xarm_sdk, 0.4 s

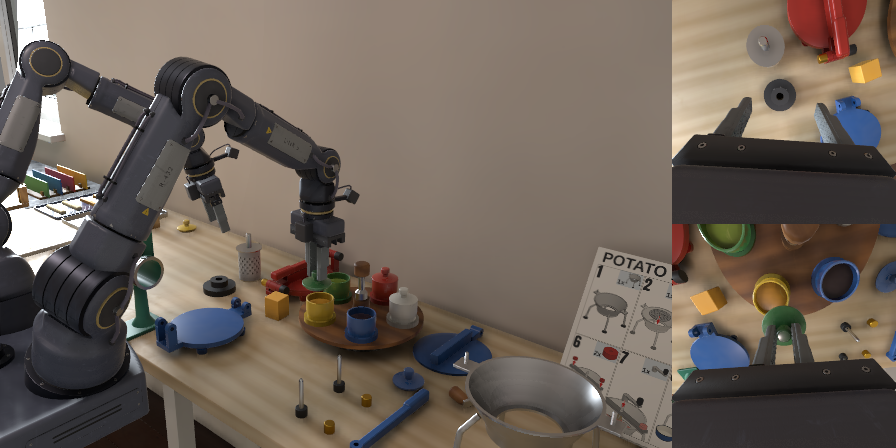R 518 -251 166, -1 0 -100, -8 -100 0, 18. L 548 98 182, 24 -9 -97, -34 -94 0, 80. Base. Camera -332 -1048 687, 71 62 -34, 66 -75 1
right.set_servo_cartesian([518.3, -251.3, 166.2, 179.9, 0.3, -4.5])
right.set_gripper_position(142)
left.set_servo_cartesian([547.6, 97.6, 181.9, 179.8, -15.1, -20.0])
left.set_gripper_position(615)
base.move(0.0, 0.0, 0.0)

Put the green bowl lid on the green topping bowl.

right.set_servo_cartesian([609.9, -209.5, 163.7, 179.7, 0.3, -2.7])
right.set_gripper_position(81)
left.set_servo_cartesian([547.6, 97.5, 181.7, 179.8, -15.1, -20.0])
base.move(-0.1, 0.0, 0.0)
